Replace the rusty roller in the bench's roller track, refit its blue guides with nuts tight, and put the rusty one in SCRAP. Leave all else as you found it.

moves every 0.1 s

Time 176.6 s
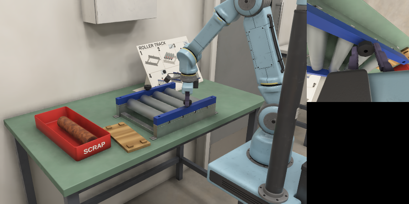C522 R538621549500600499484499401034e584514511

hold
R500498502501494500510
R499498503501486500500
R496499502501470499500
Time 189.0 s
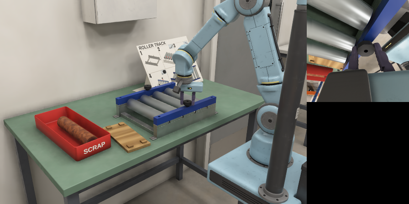C522 R533622546500600499596500471035e585514514

R504498509501557500500
R506498508501558500500
R508498507501558500500
R509498505501557500500
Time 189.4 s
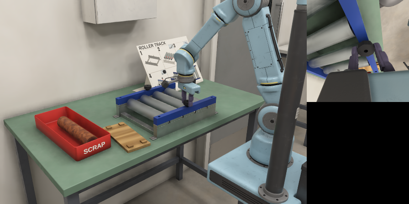C522 R535622549500600499541499409035e583514513

R509498503501555500500
R509498501501550500500
R506498500501530500500
R503498500501510500500
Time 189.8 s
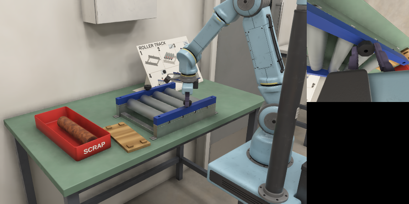C522 R538622550500600499485499401035e583514511

hold
hold
R501498502501495500510
R500498503501487500509
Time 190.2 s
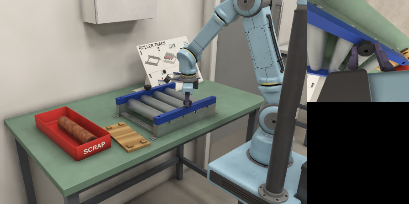C522 R538622550500600500490500401038e583514511

R496498503501470500500
R492500500500455499500
R491501497500447499500
R491500496500444500500
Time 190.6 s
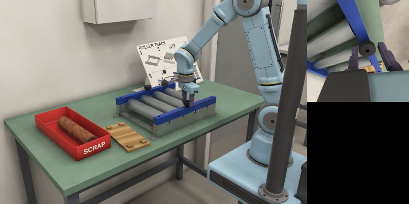C522 R535621549500600500554500416044e583514512

R492500494500443500500
R494500492500443499500
R496500491500443499500e505500506
R498500490500443499500
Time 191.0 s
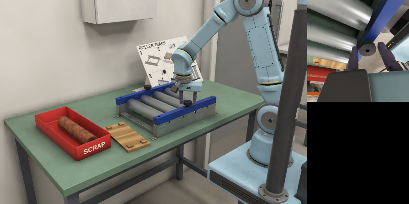C522 R532621546500600500599500486044e584515515

R500500491500444499500
R502500491500445499500
R504500491499446500500
R506500492499446499500
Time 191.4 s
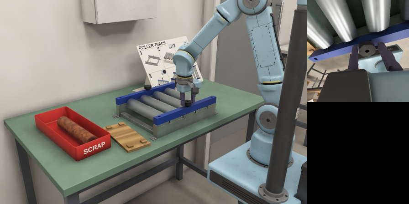C522 R533621542500600500577500563044e587514515

R507500493500446499500
R508500495500447499500
R509500497500448500500
R509500499499449500500
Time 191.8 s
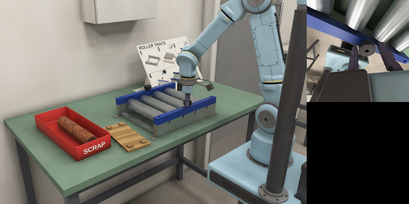C522 R537621540500600500509500600044e591513515

R509500500499450499500
R508500502500450499500
R508500504500451500500e509500507
R508501505500450499500
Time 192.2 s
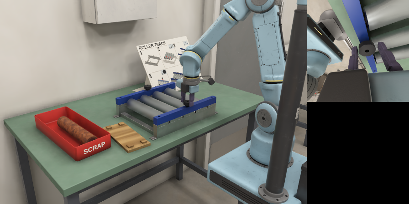C522 R540621541500600500439500579044e594513517

R507501507499450499500
R504500506499450499500
R503500508500450500500
R502500509500449500500
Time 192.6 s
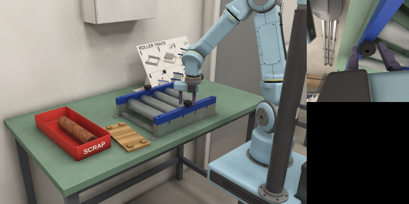C522 R542621544500600500403500525044e597513521

R500500509499448499500
R497500509499446499500
R495500507499451499500
R497500504500472500500
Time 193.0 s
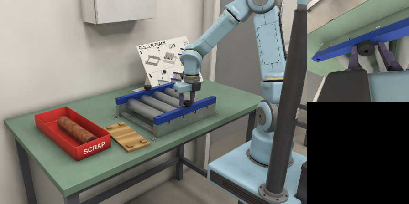C522 R541621548500600500416500446044e599515527

R499501501500491500500
R500500500
hold
R500500500500502500460
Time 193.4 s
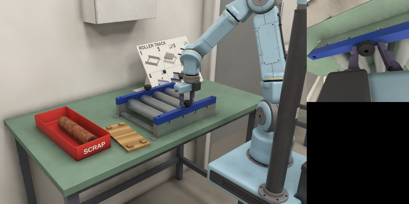C522 R541621548500600500417500444044e599515528

R500500499500506500460
R500500497500515500460
R502500495500533500490
R502500493501547501490
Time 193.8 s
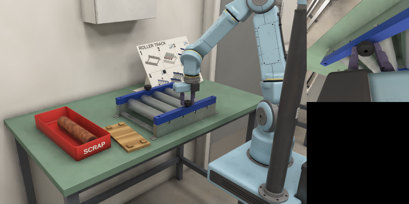C522 R541621547500600500405500467035e598515526

R501500492501553501490
R499500492500553501500
R497499492500551501500
R496499493501550501500
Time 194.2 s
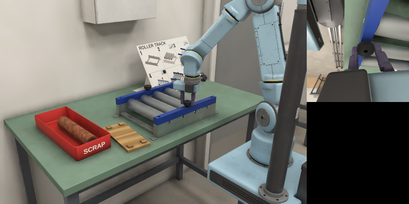C522 R541622543500600499415501552034e595513520

R494499494501550501500
R493499495501551501500
R492499497501550501500
R492499498502550501500
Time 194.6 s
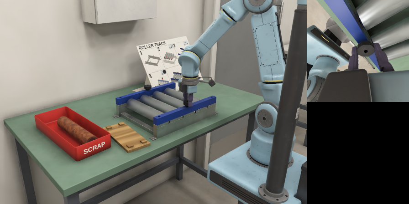C522 R539622541501600499474501597034e592513518

R491499500502549501500
R491499501502551501500
R491499503502552501500
R492498505502552501500
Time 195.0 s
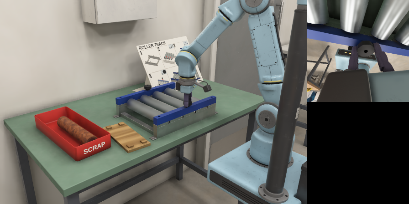C522 R535622541500600499549501587034e589514516

R493498506502552501500
R494498508502553501500
R495498509501554500500
R497498509501555500500
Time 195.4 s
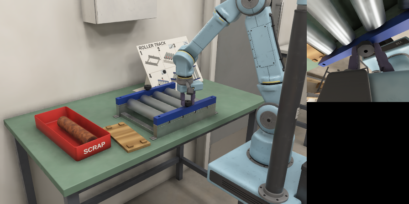C522 R533622544500600499597500525034e586514515

R499498510501555500500
R500498510501552500500
R502498509501546500500
R503498507501541500500
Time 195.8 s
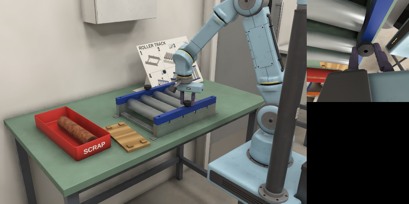C522 R533622547500600499589500455034e584515514

R504498507501541500500
R505498506501542500500
R505498504500543500490
R505499503500542500490
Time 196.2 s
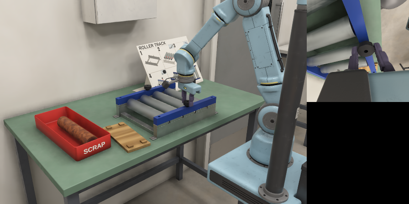C522 R535622549500600500548500413035e583514513

R506499503500541500490
R506499502500541500500
R506499500500541500500
R505500500500533500500
